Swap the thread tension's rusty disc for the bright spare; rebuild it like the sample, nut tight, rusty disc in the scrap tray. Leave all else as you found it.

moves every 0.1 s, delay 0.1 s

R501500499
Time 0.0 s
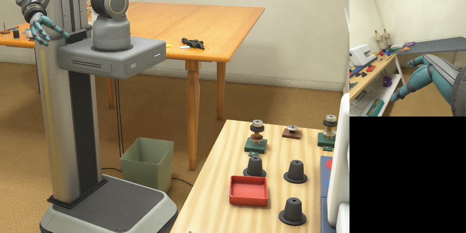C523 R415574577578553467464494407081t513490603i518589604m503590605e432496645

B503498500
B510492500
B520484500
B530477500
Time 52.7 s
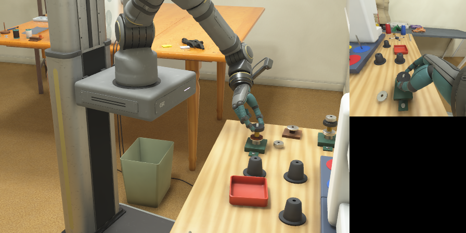C523 R551618523548577458434500425019t513517604i512560606m506536555e492528550

R500489500m500501498
R500486500
R499484499500501500500
R493484493500504500500
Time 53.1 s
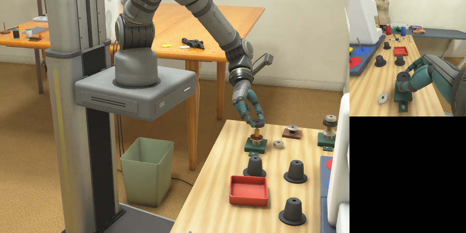C523 R551614523548577457434500425019t513517604i512560606m506537553e490526552

R486485485500507500500
R475489474500510500500
R467494465500512500500
R461502459500514500500e482499494
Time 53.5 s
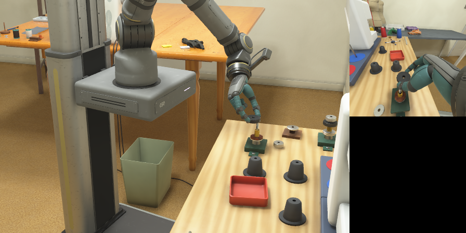C523 R545611517544577453428500431019t513517604i512560606m506537553e486522554

R459511457500515500500
R465526464500513500500
R474540474500509500500
R485546486500505500500
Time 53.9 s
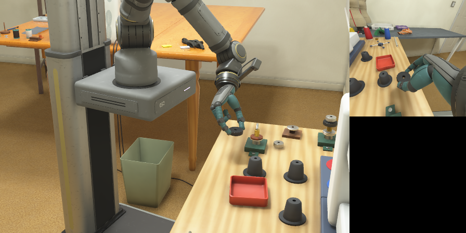C523 R533617505537577448419500442019t513517604i512560606m506537553e483526549

R493545493
R497537498e511528481
R499528500
R500518500
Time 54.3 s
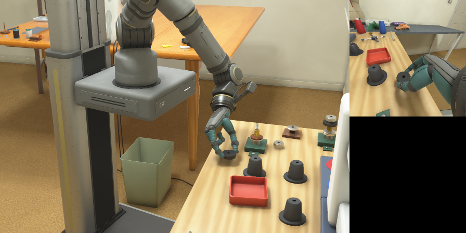C523 R531629503536577447417500443019t513517604i512560606m506537553e486533544

hold
R500503500
hold
hold
Rt501506499i501494499
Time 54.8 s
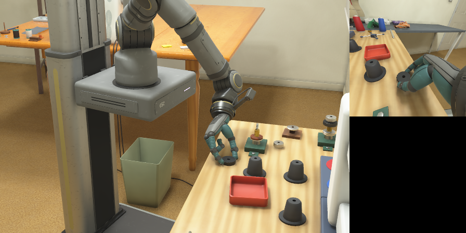C523 R531632503536577447418500443020t513516604i513560606m506537553e487536542

Rt499500500i500500501
Rt500499500i500501500
Rt500498500i500501500
Rt500498500i500502499
Rt500497500i500503500
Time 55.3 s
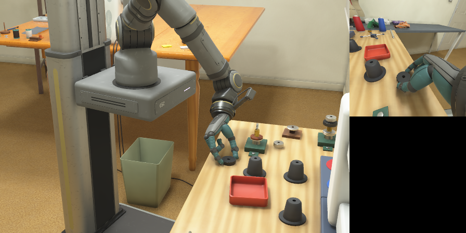C523 R531632503536577447418500443023t513514605i513562606m506537553e487536542

Rt500493500i500510500m500499503
Rt500494500i500509500m500499506
Rt500497500i500508499m500499506
Ri500502499m500500505
R500499500i500499500
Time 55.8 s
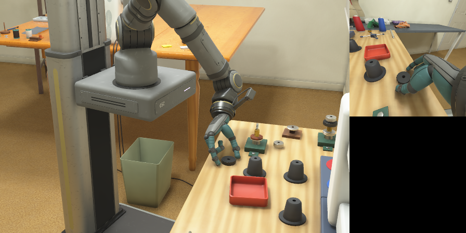C523 R531632503536577447418500443033t513508605i513572605m506536559e487536542

R500497500m500501502
R500494500
R500491500
R500489500
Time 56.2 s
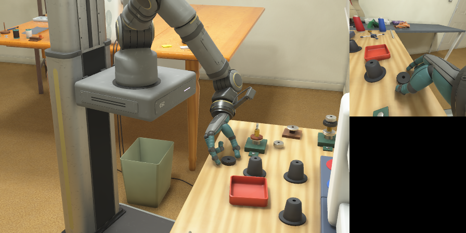C523 R531631503536577447418500443033t513508605i513570605m506537562e487536542

R500487500
R501482500
R501475500
R504467504500498500500
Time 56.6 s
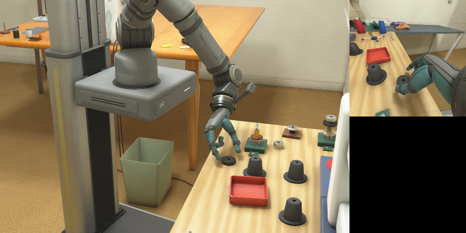C523 R531627503536577447418500443033t513508605i513570605m506537562e485533544

R509461511500495500500e488473522
R517463522500492500500e492475523
R526473534500489500500e500482519
R533486542500486500500e509491513
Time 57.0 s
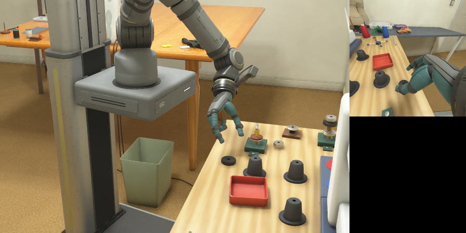C523 R534616506539576448420500440033t513508605i513570605m506537562e482525550

R537496546500485500500e516499507
R535507540500487500500
R530518528500490500500
R522525515500493500500
